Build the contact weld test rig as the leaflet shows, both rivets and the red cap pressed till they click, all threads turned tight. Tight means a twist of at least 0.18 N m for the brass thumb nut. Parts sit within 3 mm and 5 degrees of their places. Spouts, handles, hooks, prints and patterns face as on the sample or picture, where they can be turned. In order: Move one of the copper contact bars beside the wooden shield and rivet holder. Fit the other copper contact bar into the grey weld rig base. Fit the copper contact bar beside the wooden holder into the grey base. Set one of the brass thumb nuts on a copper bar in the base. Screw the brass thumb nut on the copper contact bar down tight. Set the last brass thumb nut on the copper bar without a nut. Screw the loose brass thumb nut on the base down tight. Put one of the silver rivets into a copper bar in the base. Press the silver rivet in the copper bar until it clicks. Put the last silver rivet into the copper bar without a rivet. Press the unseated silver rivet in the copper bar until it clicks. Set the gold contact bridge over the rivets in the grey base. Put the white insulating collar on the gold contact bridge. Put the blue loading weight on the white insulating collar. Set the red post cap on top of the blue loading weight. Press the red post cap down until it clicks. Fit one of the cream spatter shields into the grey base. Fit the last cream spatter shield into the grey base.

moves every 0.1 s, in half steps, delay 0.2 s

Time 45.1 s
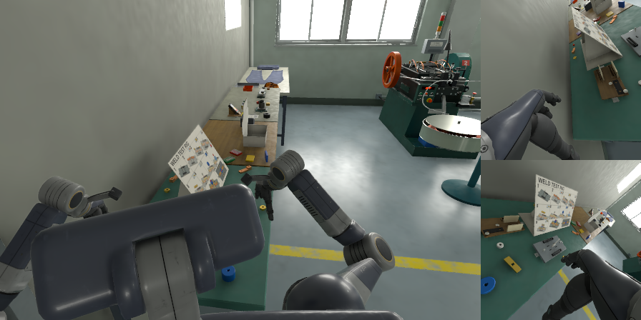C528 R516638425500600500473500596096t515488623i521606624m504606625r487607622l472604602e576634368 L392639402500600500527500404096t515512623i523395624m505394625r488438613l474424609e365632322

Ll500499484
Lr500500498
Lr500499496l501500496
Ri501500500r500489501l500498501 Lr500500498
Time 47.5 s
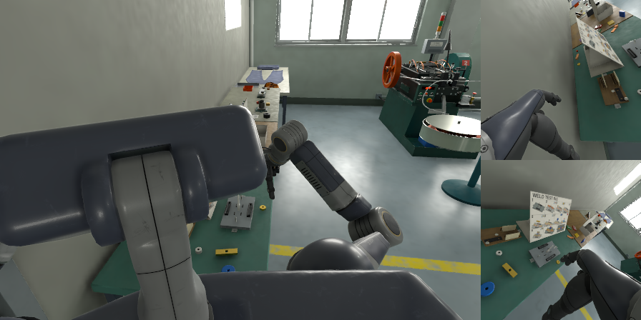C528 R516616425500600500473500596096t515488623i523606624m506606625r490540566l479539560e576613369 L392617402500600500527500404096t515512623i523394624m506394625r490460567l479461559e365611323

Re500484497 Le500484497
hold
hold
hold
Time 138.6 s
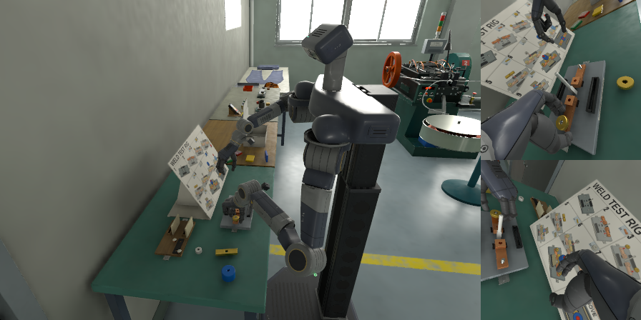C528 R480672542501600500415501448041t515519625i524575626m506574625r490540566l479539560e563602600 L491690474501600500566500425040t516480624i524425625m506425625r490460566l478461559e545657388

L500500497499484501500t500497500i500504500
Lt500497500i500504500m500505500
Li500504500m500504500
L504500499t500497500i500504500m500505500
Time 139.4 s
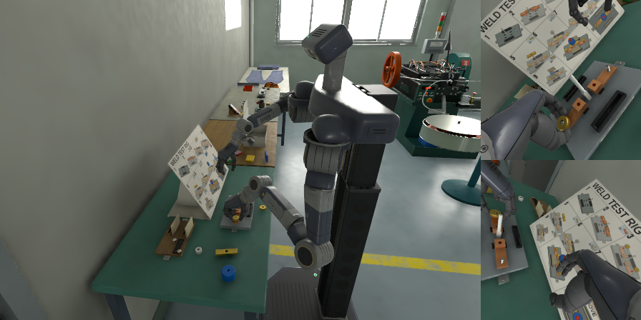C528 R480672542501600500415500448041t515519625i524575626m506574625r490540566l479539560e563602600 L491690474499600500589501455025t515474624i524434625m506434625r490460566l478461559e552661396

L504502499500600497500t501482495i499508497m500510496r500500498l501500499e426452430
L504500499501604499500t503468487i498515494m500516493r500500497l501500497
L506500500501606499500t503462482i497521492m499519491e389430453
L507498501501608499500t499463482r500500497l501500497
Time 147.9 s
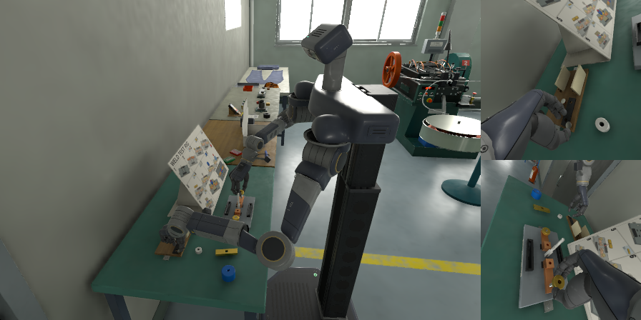C528 R496685514500600500431500427020t515530624i525564626m507565625r490543556l478542551e562622594 L437688433500600500559500420025t515473624i524433625m506433625r490460566l479461559e520636375

R503500500
R503504500
R503510500
R503514500
R503514500
R503512500500506500500
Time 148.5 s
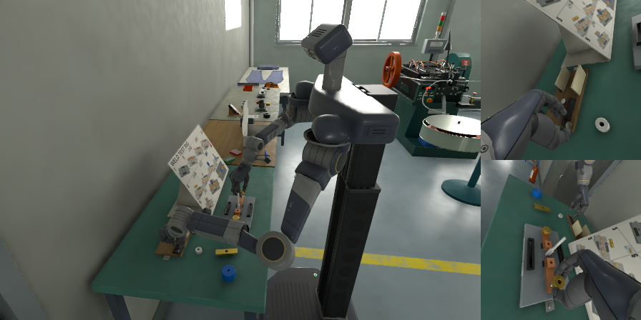C528 R497686514500600500431500427020t515530624i525564626m507565625r490543556l478542551e562623594 L437688433500600500559500420025t515473624i524433625m506433625r490460566l479461559e520636375

R504508499500530500500
R504504499500552500500
R503498500500556500500t504520493i497488496
R503498500501548501500e531548457
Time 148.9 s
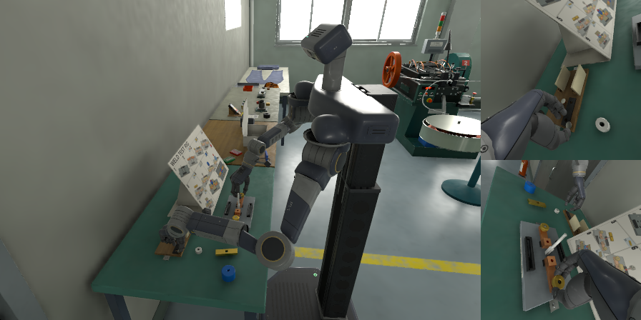C528 R497689514500600500421500438020t514530624i525564626m507565625r490543556l478542551e566629591 L437688433500600500559500420025t515473624i524433625m506433625r490460566l479461559e520636375

R501498501501528501500
R501498501500510500500
hold
hold
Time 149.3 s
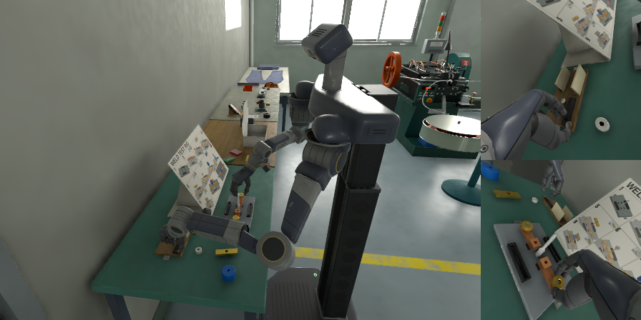C528 R497689514499600500407499463020t516529624i524564626m507565625r490543556l478542551e575640581 L437688433500600500559500420025t515473624i524433625m506433625r490460566l479461559e520636375

Rt501516496i498491498m499492497
Rt500505499i499497499m500497499
Rt500499500i500501500m500501500
Rt500498500i500502500m501502500
Rt500497500i500503500m500503500
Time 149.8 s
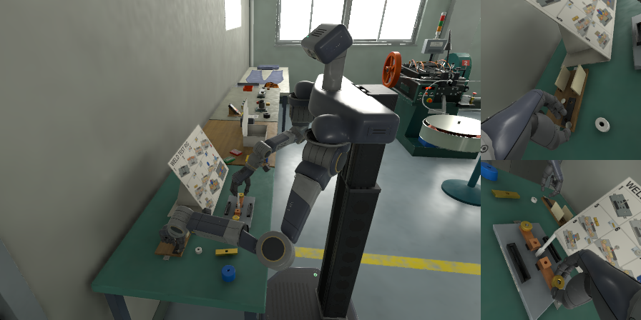C528 R497689514499600500407500463022t516528625i524565626m506566625r490543556l478542551e575640581 L437688433500600500559500420025t515473624i524433625m506433625r490460566l479461559e520636375

Rt500496500i500504500m500504500
Rt499491500i500512499m500511500r500498504l501498502
Rt499492500i500509500m500508500r500499504l501497504
Rr500498507l500499504
Rl500499503
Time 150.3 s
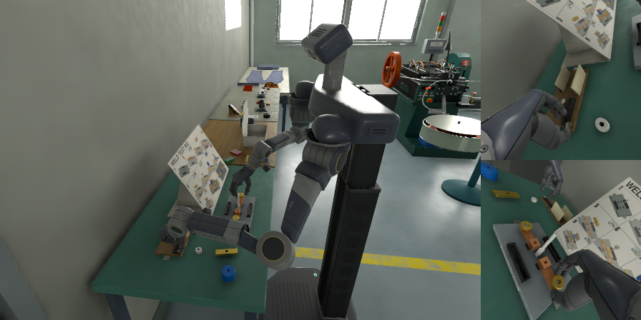C528 R497689514499600500407500463033t516523624i524571626m507571626r490542557l478542551e575640581 L437688433500600500559500420025t515473624i524433625m506433625r490460566l479461559e520636375

Ri500499500r500500504
Rr500500502l500500502
R501498499r500500502l500500502
R493498496
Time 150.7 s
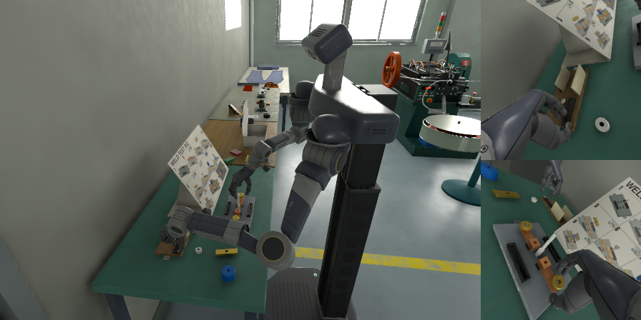C528 R497689514500600500407500463044t515518624i524577626m507576626r490541564l478539556e575640581 L437688433500600500559500420025t515473624i524433625m506433625r490460566l479461559e520636375

R483498489499500499500r500500501l500500502
R483500478
R485500469l501500501
R481498471l501499501
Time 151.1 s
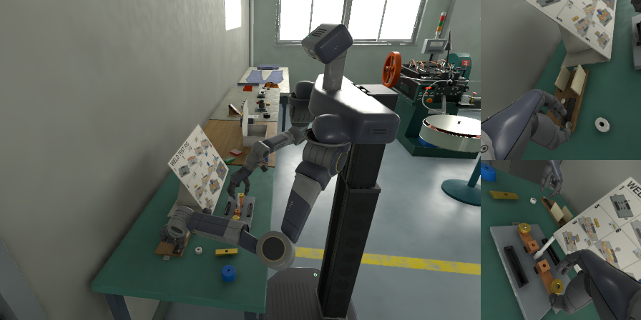C528 R494689512500600500407500463045t515516625i524576626m507576626r490540566l478540558e573641580 L437688433500600500559500420025t515473624i524433625m506433625r490460566l479461559e520636375

R470500479t500506500
R459500499
R461500517t497508499
R481500537t494506499
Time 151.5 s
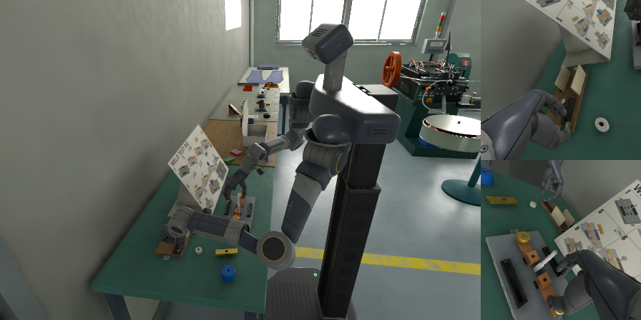C528 R489689507501600499407500463047t518514625i524576626m507576626r490540566l479539560e567647575 L438688433500600500559500420025t515473624i524433625m506433625r490460566l479461559e520636375

R506500545t493502499
R527500535
R540500519t497495501
R542500499t500492501
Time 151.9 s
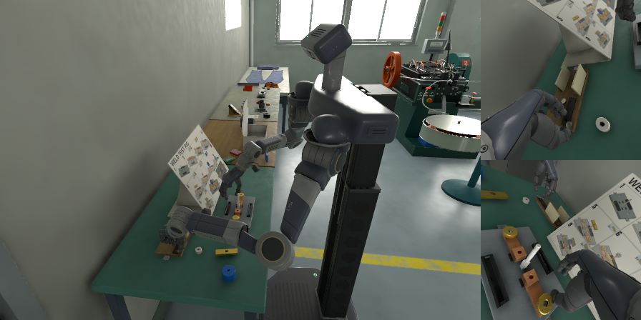C528 R486689513500600500407500464036t514525623i524576626m507576626r490540566l479539560e566645577 L437688433500600500559500420025t515473624i524433625m506433625r490460566l479461559e520636375

R538500481t502491501
R521500467t505493501
R499500460t507497501
R481500465t507500501
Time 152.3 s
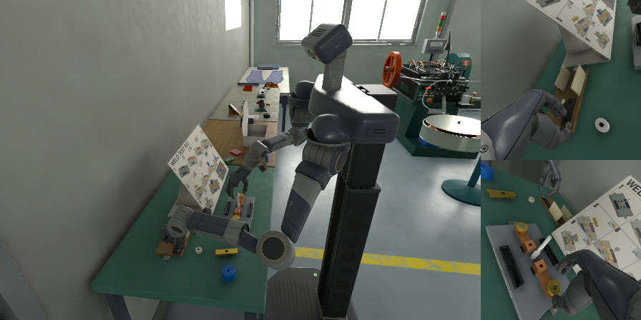C528 R494689513500600500407500463045t509516624i524576626m507576626r490540566l479539560e573642579 L438688433500600500559500420025t515473624i524433625m506433625r490460566l479461559e520636375

R469500478t505504500
R462500499t502507500
R462500519t499509500
R482500536t495508500
